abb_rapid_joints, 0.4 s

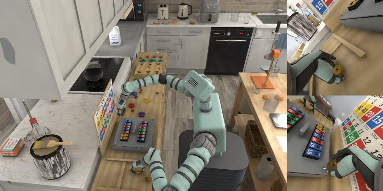R joints 85 60 -69 76 128 -65 -16, 619 -187 945, 0 0 -100, 48 88 0, 21, tips 13 22 104, 21 55 105, 5 56 105. L joints 58 78 -65 137 60 -86 110, 432 228 857, 0 0 -100, -100 -2 0, 44, tips 13 -17 104, 20 -87 105, 5 -60 105. Torso joints 207. Base. Camera 231 1020 2012, 15 -80 -58, -99 -15 -4
T_ROB_R: MoveAbsJ [84.6,59.7,-69.3,75.7,128.3,-65.4,-15.9], vmax, fine, tool0;
T_ROB_R: g_MoveTo 21.2;
T_ROB_R: Set_thumb [13.2,21.9,104.4];
T_ROB_R: Set_index [21.0,55.5,105.4];
T_ROB_R: Set_middle [5.1,55.9,105.4];
T_ROB_L: MoveAbsJ [57.7,77.7,-64.6,137.1,60.5,-86.2,109.6], vmax, fine, tool0;
T_ROB_L: g_MoveTo 44.1;
T_ROB_L: Set_thumb [13.0,-16.7,104.5];
T_ROB_L: Set_index [20.0,-87.0,105.0];
T_ROB_L: Set_middle [5.5,-59.8,105.2];
Set_torso [207.1];
Set_base [0.0,0.0,0.0];

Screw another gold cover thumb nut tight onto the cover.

T_ROB_R: g_MoveTo 6.5;
T_ROB_R: Set_thumb [14.2,36.6,100.5];
T_ROB_R: Set_index [19.3,48.3,103.3];
T_ROB_R: Set_middle [4.9,50.7,103.4];
T_ROB_L: MoveAbsJ [57.4,77.4,-64.8,137.0,59.9,-86.1,109.6], vmax, fine, tool0;
T_ROB_L: g_MoveTo 36.7;
T_ROB_L: Set_thumb [13.0,-20.9,104.5];
T_ROB_L: Set_index [19.9,-87.2,105.1];
T_ROB_L: Set_middle [5.5,-51.8,105.3];
